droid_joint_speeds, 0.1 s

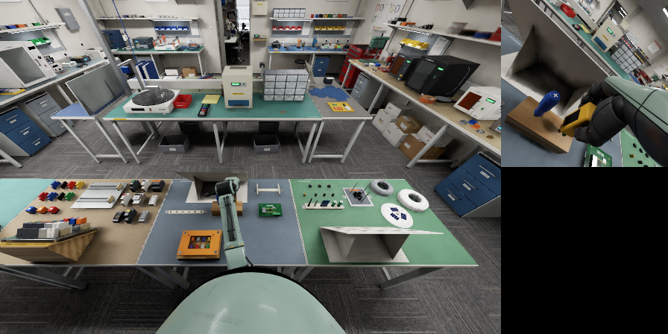R joints -13 16 95 -13 -72 11, 682 107 192, 5 -9 -99, 100 0 5, 36, tips 17 26 149, 31 80 150, 8 83 150, -13 52 67. Torso joints 800. Base. Head 0 45. Camera 112 0 983, 71 0 -71, 0 -100 0

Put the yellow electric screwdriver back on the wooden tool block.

[0.00, -0.03, 0.07, 0.00, -0.04, -0.01, 0.82, 0.000, 0.000, 0.000, 0.000, 0.000, 0.000, 0.000, 0.000, 0.000, 0.000, 0.000, 0.000, 0.000, 0.000, 0.000, 0.00, 0.00, 0.00]
